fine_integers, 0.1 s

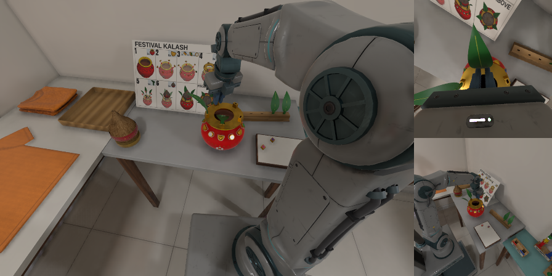R 495 147 181, 23 12 -97, 49 -87 0, 9. Base. Camera 0 155 557, 64 4 -77, 6 -100 0
49459,14707,18068,-29558,-7720,-3879,894,0,0,0

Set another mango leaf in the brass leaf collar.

49466,14619,18058,-29603,-7594,-3882,2394,0,1,-3
